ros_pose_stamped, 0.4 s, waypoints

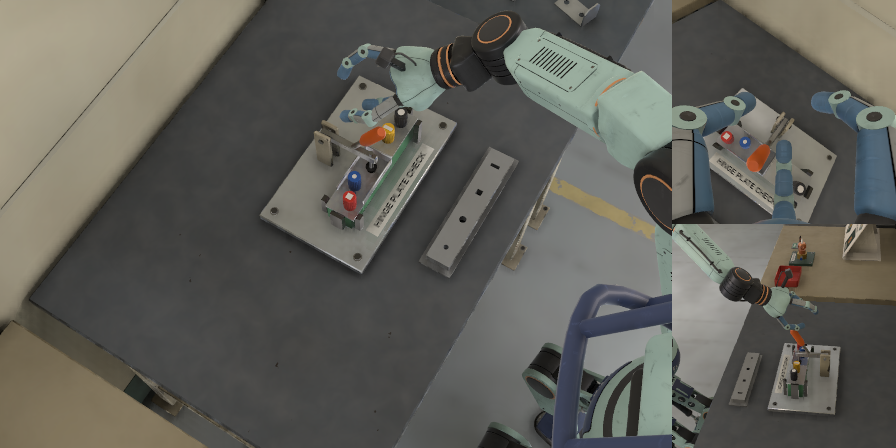R 585 -63 257, 71 41 -57, 35 -91 -21, 60, tips 0 -38 146, 33 19 147, -33 19 147. Base. Camera 157 486 1314, 28 -31 -91, -80 -59 -4
pose: {position: {x: 0.5851, y: -0.0634, z: 0.2573}, orientation: {x: -0.879, y: -0.115, z: -0.428, w: 0.177}}
gripper: {position: 0.0602}
thumb: {thumb_x: 0.0000, thumb_y: -0.0383, thumb_z: 0.1464}
index: {index_x: 0.0328, index_y: 0.0189, index_z: 0.1468}
middle: {middle_x: -0.0331, middle_y: 0.0190, middle_z: 0.1469}
base: {forward: 0.0000, left: 0.0000, turn_left: 0.000}

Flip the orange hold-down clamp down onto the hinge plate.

pose: {position: {x: 0.5060, y: -0.0815, z: 0.2790}, orientation: {x: -0.880, y: -0.114, z: -0.426, w: 0.175}}
gripper: {position: 0.0795}
thumb: {thumb_x: 0.0000, thumb_y: -0.0477, thumb_z: 0.1464}
index: {index_x: 0.0413, index_y: 0.0241, index_z: 0.1468}
middle: {middle_x: -0.0415, middle_y: 0.0237, middle_z: 0.1469}
base: {forward: -0.0006, left: 0.0003, turn_left: 0.000}
